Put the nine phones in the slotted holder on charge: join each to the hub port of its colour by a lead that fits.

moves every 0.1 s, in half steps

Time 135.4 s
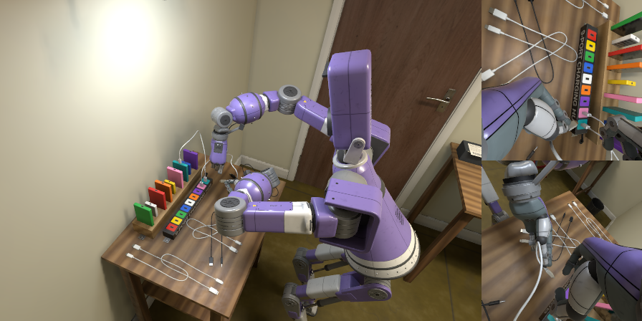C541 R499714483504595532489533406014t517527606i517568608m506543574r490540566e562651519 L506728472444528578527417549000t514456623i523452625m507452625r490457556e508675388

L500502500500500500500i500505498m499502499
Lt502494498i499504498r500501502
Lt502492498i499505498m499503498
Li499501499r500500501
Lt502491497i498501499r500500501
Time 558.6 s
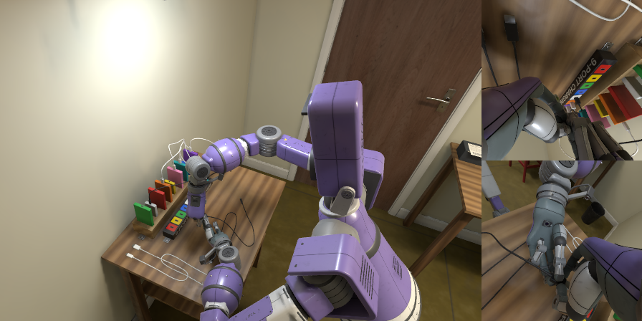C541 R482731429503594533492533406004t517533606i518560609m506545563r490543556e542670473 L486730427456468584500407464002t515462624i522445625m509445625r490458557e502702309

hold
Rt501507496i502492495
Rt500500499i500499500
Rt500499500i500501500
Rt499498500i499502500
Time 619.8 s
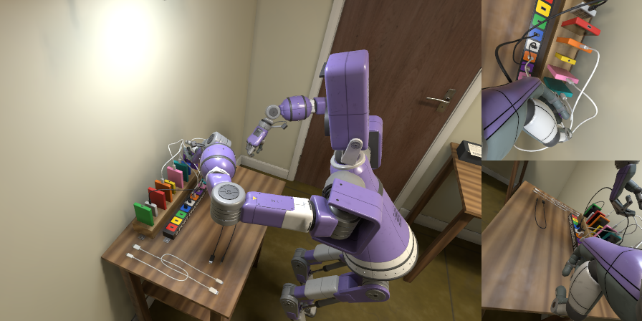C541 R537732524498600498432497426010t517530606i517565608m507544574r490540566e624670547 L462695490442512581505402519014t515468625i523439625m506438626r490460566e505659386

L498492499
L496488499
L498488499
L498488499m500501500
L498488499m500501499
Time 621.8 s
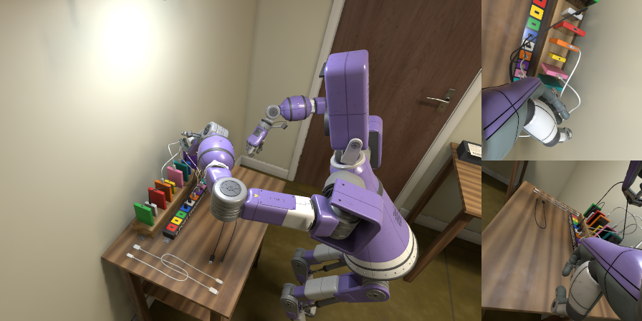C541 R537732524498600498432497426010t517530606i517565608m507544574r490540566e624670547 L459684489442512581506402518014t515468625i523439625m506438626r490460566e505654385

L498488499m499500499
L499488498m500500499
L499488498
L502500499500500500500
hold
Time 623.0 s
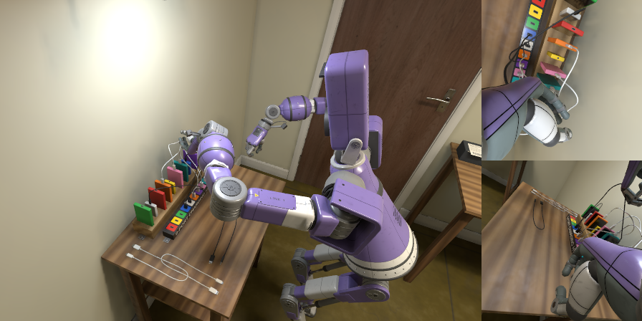C541 R536731524495600496431494428010t517530606i517565608m507544574r490540566e624670547 L459682489442511581506402518014t515468625i523439625m506439625r490460566e505654385

R456480485484510523500
R441472481480514531500
R434470479477518536500
R434470479477518536500
R445474482481514528500
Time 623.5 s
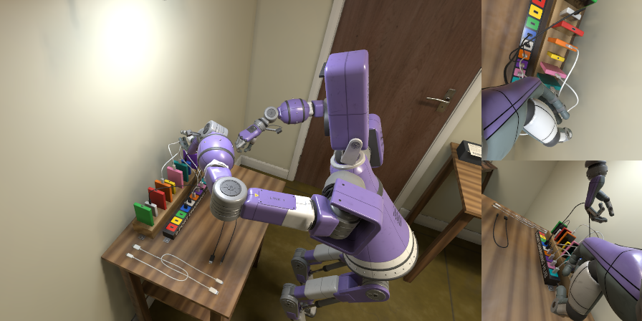C541 R519724518468592480429462441010t517530606i517565608m507544574r490540566e623673547 L459682489442511581506402518014t515468625i524439625m506439625r490460566e505654385

R459482487485510521500
R477490492491506513500
hold
hold
hold
hold
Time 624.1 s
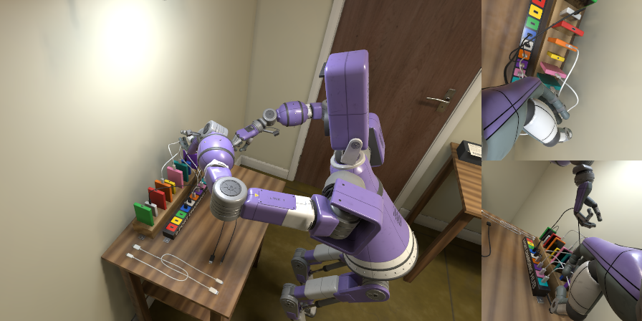C541 R515722517460589477430454446010t517530606i517565608m507544574r490540566e621676546 L459682489442511581506402518014t515468625i523439625m506439625r490460566e505654385

L502508499
L502518501
L501526502
L499528504
L499526504
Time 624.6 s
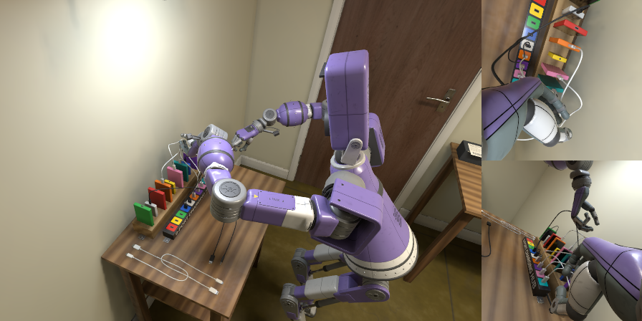C541 R515722517460589477430454445010t517530606i517565608m507544574r490540566e621676546 L459687489442511580506402518014t515468625i523439625m506439625r490460566e505656386

L501526504
L499526504
L499524504
L499516504
hold
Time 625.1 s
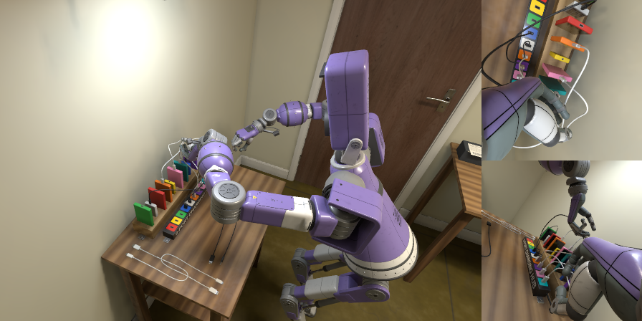C541 R515722517460589477430454445010t517530606i517565608m507544574r490540566e621676546 L459693490442512581506402518014t515468625i523439625m506439625r490460566e505659387

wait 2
L499500496502498499500t500506500i500494500m500494500
L500500492508494498500t500510500i500490500m500489500
L499500490512490499500
L499500490514488498500
L499498490512488499500i500498500
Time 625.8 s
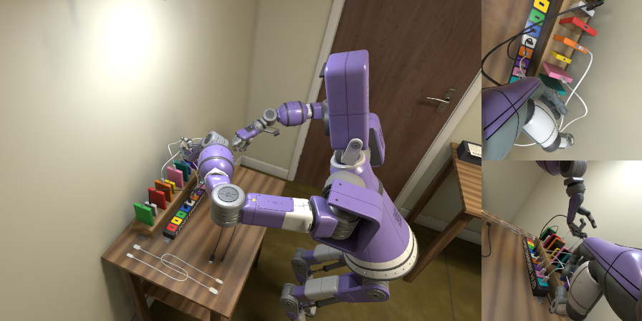C541 R515722517460589477430454445010t517530606i517565608m507544574r490540566e621676546 L458693489437507578504401512033t515477625i524429625m506428625r490460566e505661385

L499500490512486499500t500501500
L499498490514488498500
L499500490514488498500
L499500488514488498500
L499500490512488499500
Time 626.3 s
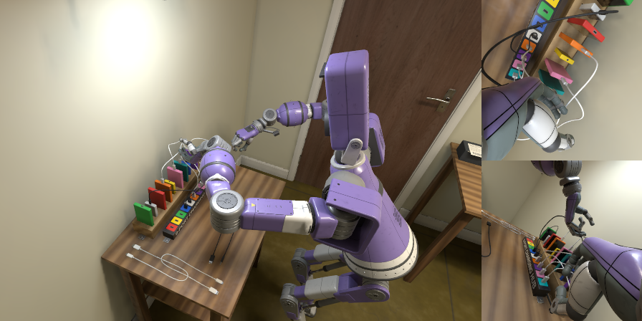C541 R515722517460589477430454445010t517530606i517565608m507544574r490540566e621676546 L458692486429499571501400500035t515478625i524428625m506428625r490460566e505664382

L499498490512488499500
L499500490514488498500
L499500490515488500500
L499500490513488501500
L499500490512488499500
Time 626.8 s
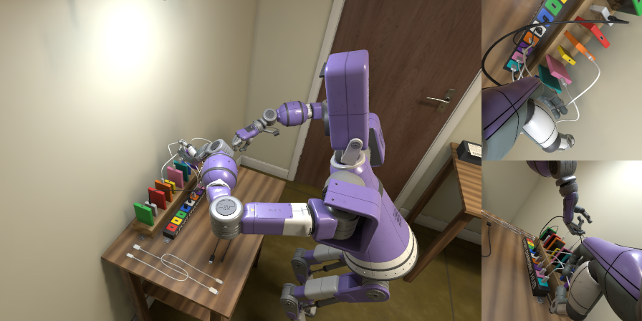C541 R515722517460589477430454445010t517530606i517565608m507544574r490540566e621676546 L457692483422492562501401489035t515478625i524428625m506428625r490460566e505668380

L499500490514488498500
L499500490514488498500
L497500490514486498500
L499498490514486498500
L500500492512488499500
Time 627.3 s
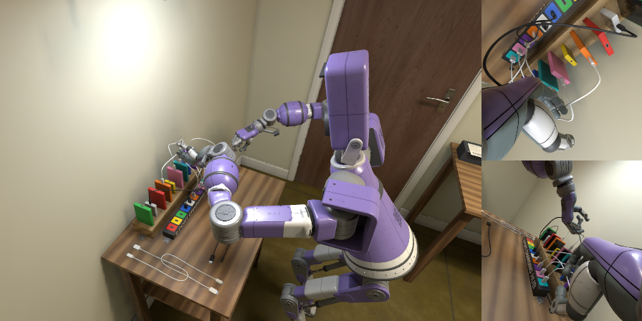C541 R515722517460589477430454445010t517530606i517565608m507544574r490540566e621676546 L457691480415487552501403477035t515478625i524428625m506428625r490460566e505672379

L499500490512488499500
L499500490514488498500t500503500i500498500m500498500
L501502489514488498500t500508500i500492500m500493500
L502500491515488500500i500493500
L502502491514488498500
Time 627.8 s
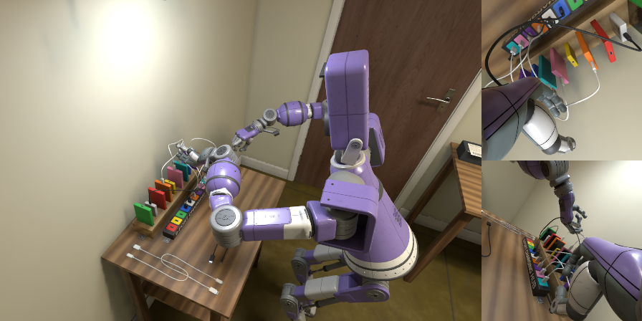C541 R515722517460589477430454445010t517530606i517565608m507544574r490540566e621676546 L457691477410482541503406466047t515484625i524422625m506422625r490460566e506676379

L502502491514488498500
L502504491512488499500
L504504491512488499500e502508506
L504504491512488499500
L504504491512488499500
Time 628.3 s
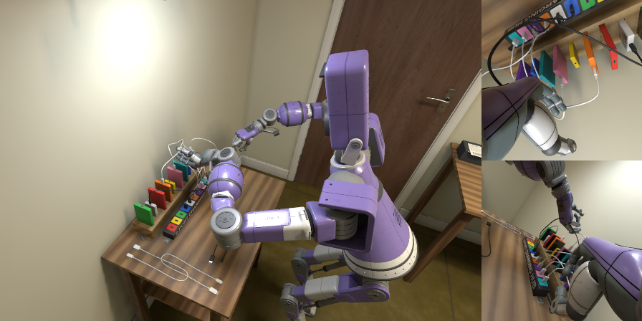C541 R515722517460589477430454445010t517530606i517565608m507544574r490540566e621676546 L457692474406480529506411456050t515486625i524421625m506421625r490460566e507679379

L504504491512488499500
L504504491512488499500
L504504491512488499500
L504506491512488499500
L504504491513490501500
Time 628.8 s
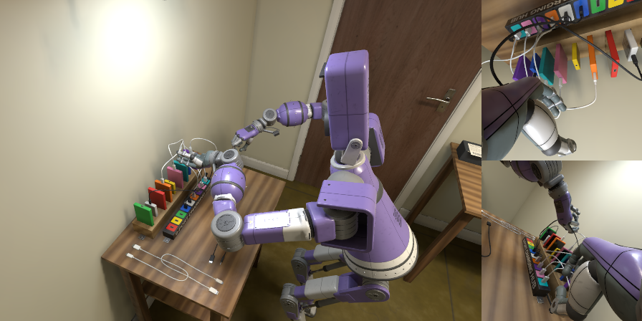C541 R515722517460589477430454445010t517530606i517565608m507544574r490540566e621676546 L458693471404479516510416447050t515486625i524421625m506421625r490460566e508683380

L504504493512490499500
L504504493512488499500
L504504493512488499500
L504506491512488499500
L504504491512490499500
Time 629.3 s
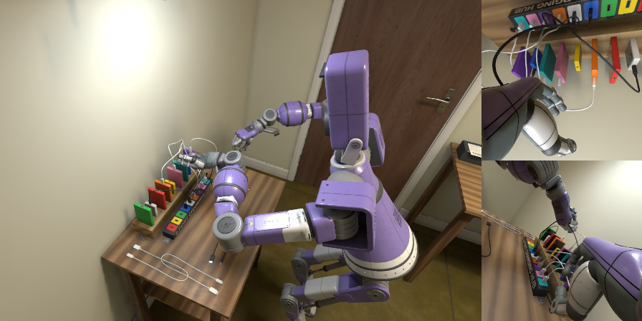C541 R515722517460589477430454445010t517530606i517565608m507544574r490540566e621676546 L459694468402479505514422440050t515486625i524421625m506421625r490460566e509687381

L504504491512488499500
L504504491512488499500
L504504491512488499500
L504504493512490499500
L502504491512490499500
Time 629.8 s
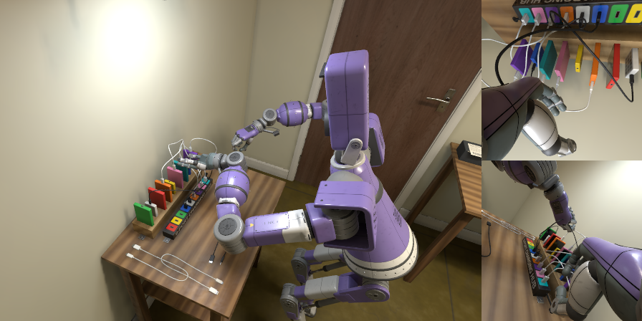C541 R515722517460589477430454445010t517530606i517565608m507544574r490540566e621676546 L460695466402480494519428434050t515486625i524421625m506421625r490460566e510690382

L502504491512488499500
L502502491512488499500
L504504491512488499500
L504504491512490499500
L503504495508494500500
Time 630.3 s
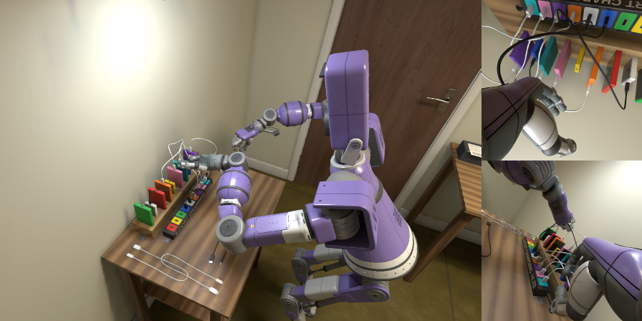C541 R515722517460589477430454445010t517530606i517565608m507544574r490540566e621676546 L461696463403483481526436428050t515486625i524421625m506421625r490460566e512693384

hold
L500500500500498500500
hold
hold
hold
L501498498
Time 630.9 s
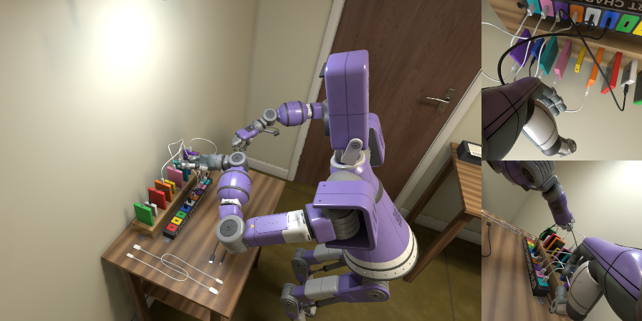C541 R515722517460589477430454445010t517530606i517565608m507544574r490540566e621676546 L461696462404483479527437427050t515486625i524421625m506421625r490460566e512694384

L503496495
L504494493
L504494493
L504494493
L504494493
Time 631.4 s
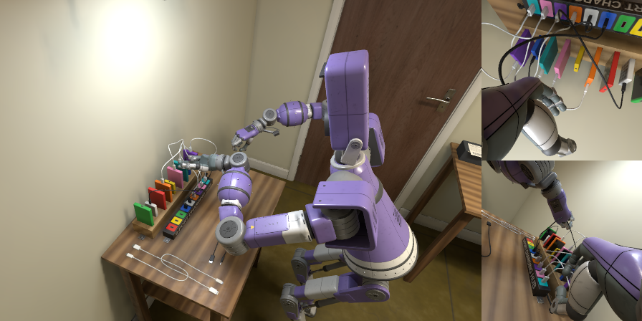C541 R515722517460589477430454445010t517530606i517565608m507544574r490540566e621676546 L462695461404483479527437427050t515486625i524421625m506421625r490460566e512693383

L504494493
L504494493
L506494492m500500501
L506494492
L506492492
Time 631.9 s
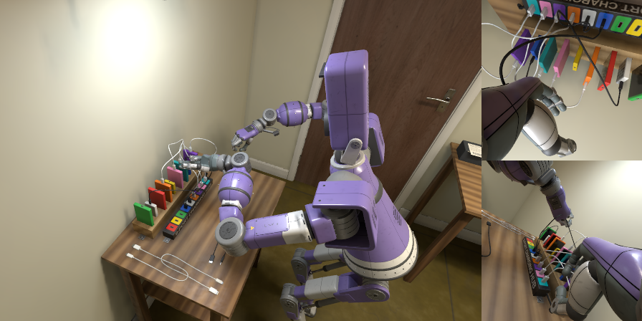C541 R515722517460589477430454445010t517530606i517565608m507544574r490540566e621676546 L463694459404483479528437428050t515486625i524421625m506420626r490460566e511693382

L506492492
L506492492
L506494492
L506494490m499500499
L507492490
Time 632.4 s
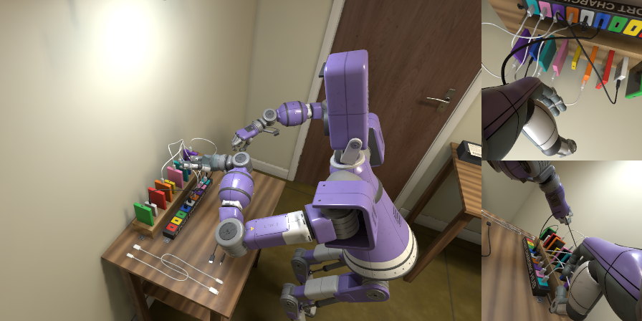C541 R515722517460589477430454445010t517530606i517565608m507544574r490540566e621676546 L464693458404482478528437428050t515486625i524421625m506421626r490460566e511693381

L507492490
L508490492
L507490490m501500500
L507490490
L506496490
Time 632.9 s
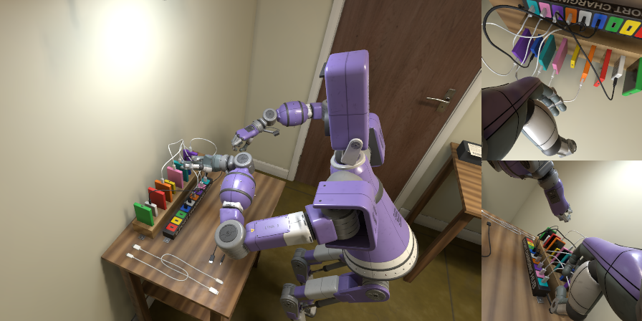C541 R515722517460589477430454445010t517530606i517565608m507544574r490540566e621676546 L465691455404482478528437428050t515486625i524421625m506421625r490460566e511692379

L505496495
L505496495
L505494495
L504494493
L504494493
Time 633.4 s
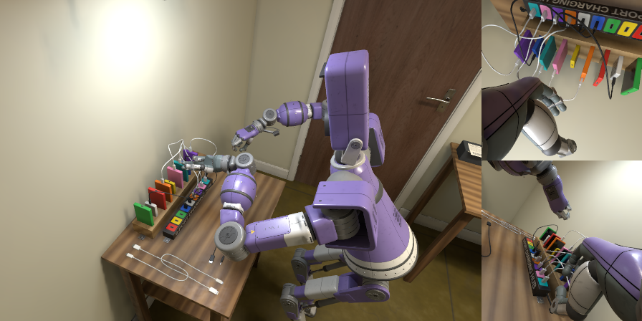C541 R515722517460589477430454445010t517530606i517565608m507544574r490540566e621676546 L467689454404483479527437427050t515486625i524421625m507421625r490460566e511692377

L504494493
L505494495
L505494495
L504496493
L504496493
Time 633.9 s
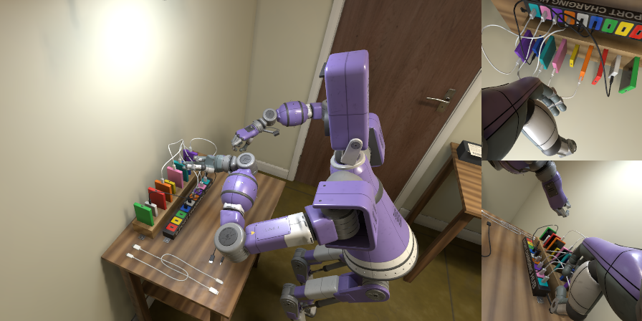C541 R515722517460589477430454445010t517530606i517565608m507544574r490540566e621676546 L468688452404483479527437427050t515486625i524421625m507421625r490460566e511692376

L504496493
L503496495
hold
hold
hold
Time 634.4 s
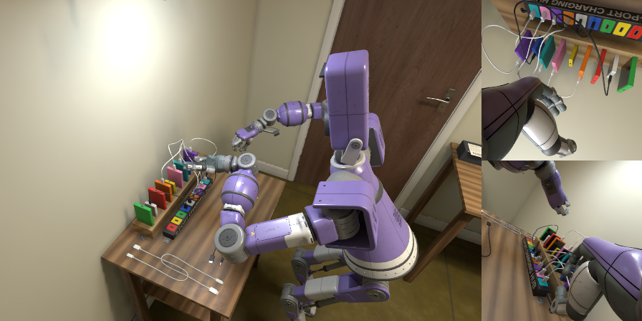C541 R515722517460589477430454445010t517530606i517565608m507544574r490540566e621676546 L468687451404483479527437427050t515486625i524421625m507421625r490460566e511691375

R507500496503492497500t500497500i500502500 L503498495504502493500t500495500i500505500m500505500e497492490
R515502494509482493500 L504496486511506480500t500489500i500510500m500510500
R522504490514472490500 L504494476518508468500t500488500i500512500m500512500
R529508486517464487500 L505494467524510458500t500492500i500507500m500507500
R534508482520456484500e473488501 L507492465526512451500t501489497i499505499m500505498r500500499
